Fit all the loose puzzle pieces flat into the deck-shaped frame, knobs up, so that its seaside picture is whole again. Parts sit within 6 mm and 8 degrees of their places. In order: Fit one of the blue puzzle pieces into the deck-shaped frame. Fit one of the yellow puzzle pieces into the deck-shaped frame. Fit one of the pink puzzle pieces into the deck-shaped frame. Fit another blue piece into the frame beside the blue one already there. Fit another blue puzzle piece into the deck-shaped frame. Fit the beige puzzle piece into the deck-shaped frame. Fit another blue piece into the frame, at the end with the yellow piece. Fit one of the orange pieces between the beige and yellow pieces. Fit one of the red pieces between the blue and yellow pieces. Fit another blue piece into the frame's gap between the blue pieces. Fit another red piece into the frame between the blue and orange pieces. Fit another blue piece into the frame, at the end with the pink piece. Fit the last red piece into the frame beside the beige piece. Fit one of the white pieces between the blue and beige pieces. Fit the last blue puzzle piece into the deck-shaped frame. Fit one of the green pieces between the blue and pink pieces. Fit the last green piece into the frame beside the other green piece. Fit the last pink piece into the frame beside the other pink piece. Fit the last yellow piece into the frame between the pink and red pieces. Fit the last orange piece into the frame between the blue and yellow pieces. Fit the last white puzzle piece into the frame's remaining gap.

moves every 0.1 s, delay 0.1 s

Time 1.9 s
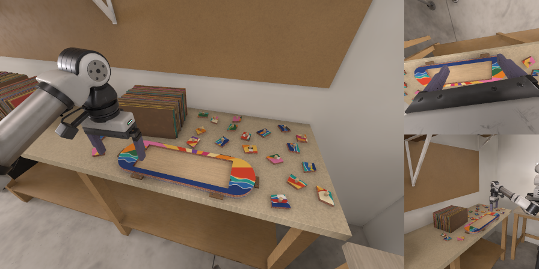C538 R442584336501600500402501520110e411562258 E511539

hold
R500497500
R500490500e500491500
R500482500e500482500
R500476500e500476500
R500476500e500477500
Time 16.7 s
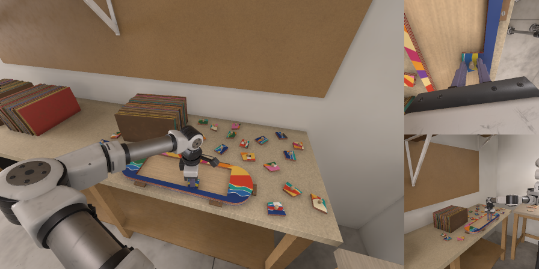C538 R488645357500600500495500400024e424565296 E511539

R501497500
R502491501
R508485505
R517482512500499500500
R530485520500498500500
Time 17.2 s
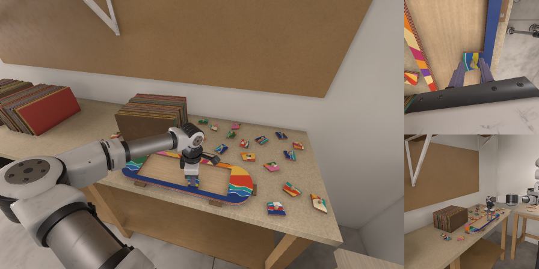C538 R491641358500600500495500400032e426562298 E511539

R542490528500497500500
R552496534500497500500
R556499537500497500500
R557500537501497500500
R558500537501497500500
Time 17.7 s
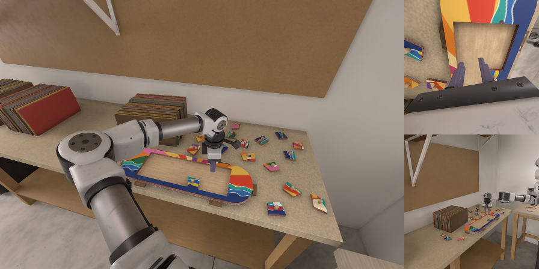C538 R514638373500600499500499400032e446563320 E511539

R558500538501497500500
R557501538500496500500
R550504533
R542508527501497499500
R528511519
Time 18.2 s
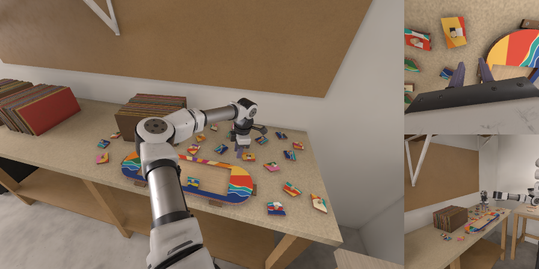C538 R542639391500600499506499400032e475568335 E511539

R515511512
R506508506
hold
hold
hold
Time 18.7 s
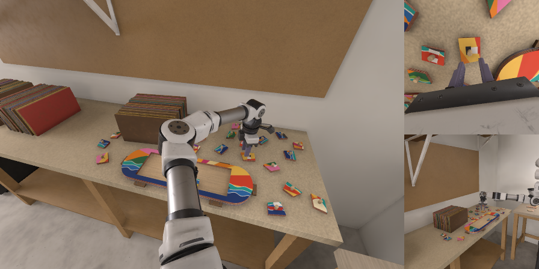C538 R549643395500600500507500400032e480571336 E511539

R503502500
R506505501
R510509501
R510512501
R509512500
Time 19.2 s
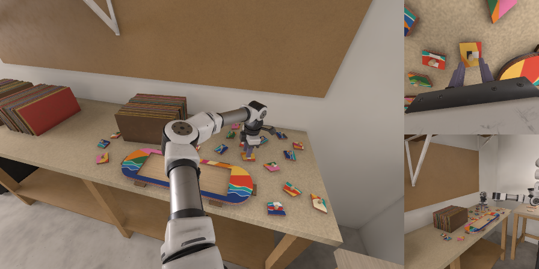C538 R552646395501600500507500400032e483573337 E511539

R505510500500500500468
R502505501
hold
hold
hold
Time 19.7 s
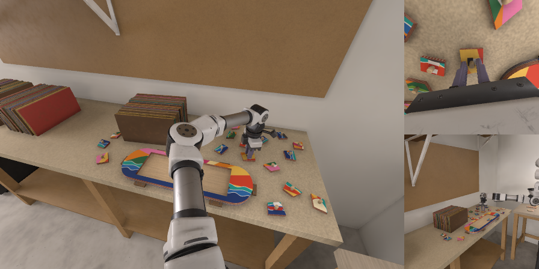C538 R553648395500600500507500400011e484574337 E511539

hold
R500499500
R500494500
R500487499
R497477498
R492471494500501501500
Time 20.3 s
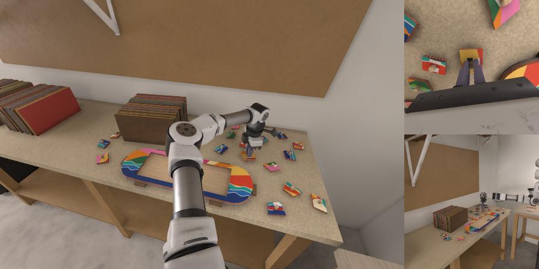C538 R553646395501600500507500400010e484573337 E511539

R482473487500502501500
R473479478500504500500
R461488471499505500500
R454495465499507500500
R452501463499507500500
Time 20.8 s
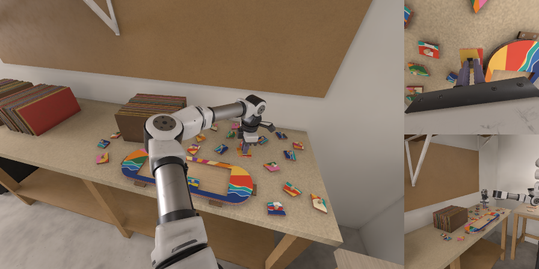C538 R543634387500600500502500400010e470565333 E511539

R454505464499507500500
R463510470499505500500
R472514478500504501500
R485516487
R493514495
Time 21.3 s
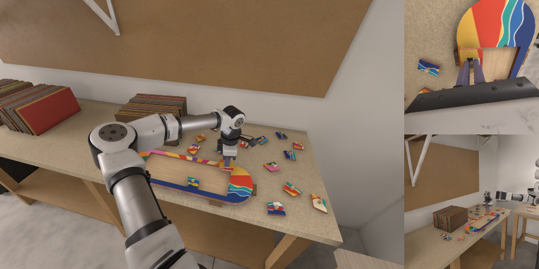C538 R522637372500600500492500400010e448563321 E511539

R498508498
hold
R500500500
hold
hold
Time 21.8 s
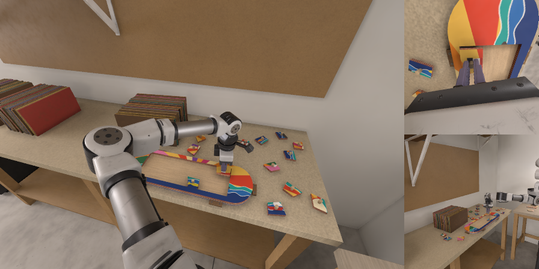C538 R520641370500600500491500400010e446564320 E511539

hold
R500501500500501499500
R500502500
R500503500500501499500
R500503501
R500504501
